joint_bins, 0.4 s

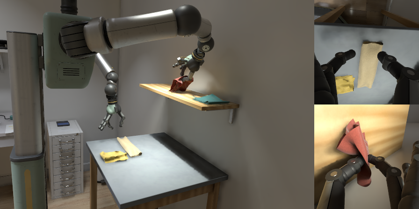R joints 106 27 -100 78 -54 39 63, 624 4 444, -5 65 -75, -4 75 66, 0, tips 0 -11 146, 23 86 142, 0 7 148, -23 77 145. L joints 92 68 -138 128 -39 -29 -40, 344 302 93, 15 -8 -98, 99 8 15, 40, tips 0 30 145, 23 -100 132, 0 -28 147, -23 -100 131. Torso joints 872. Base. Camera -15 -1034 560, 42 88 -22, 91 -42 7

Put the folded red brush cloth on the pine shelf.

122 141 128 133 131 130 119 0 128 128 128 128 128 128 128 128 128 128 128 128 128 128 128 128 128 128 128 81 128 128 128 128 128 128 128 128 128 128 128 128 128 128 128 128
